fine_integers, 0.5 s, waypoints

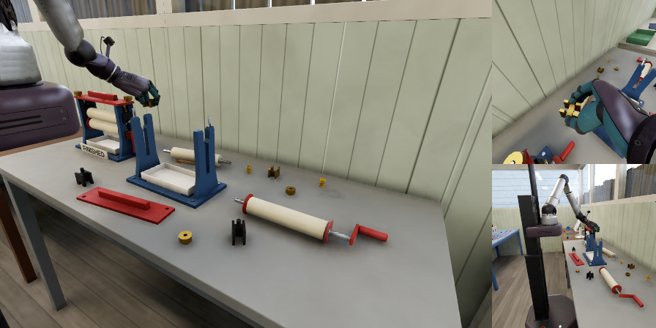R 518 208 229, 56 27 -78, 44 -90 0, 24, tips 15 27 124, 23 65 125, 6 65 125, -10 42 56, -22 42 51. Base. Camera -84 -565 397, 78 48 -40, 53 -85 2
51831,20838,22929,-27588,-6372,-9649,2390,1515,2653,12375,2310,6544,12512,566,6542,12518,-997,4212,5623,-2185,4174,5063,0,0,0

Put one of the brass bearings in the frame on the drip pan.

42813,13993,26568,-29544,-808,-10223,898,1722,5046,11590,2176,5356,12141,530,5238,12008,-1008,4230,5613,-2132,4134,5084,-12,6,1
